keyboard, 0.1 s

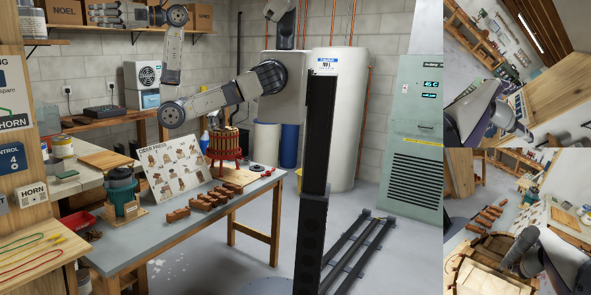R -23 488 1936, 20 96 -17, -65 0 -76, 37, tips 15 21 124, 24 72 125, 6 74 125, -10 40 64, -22 40 56. L -367 -100 1114, -95 0 33, 32 -1 95, 96, tips 15 12 123, 21 -106 124, 4 -106 125, -13 -107 122, -28 -104 102. Base. Camera 781, 0 30 95, 100 0 0

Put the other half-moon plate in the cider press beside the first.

R> a1 r8 w1 x1
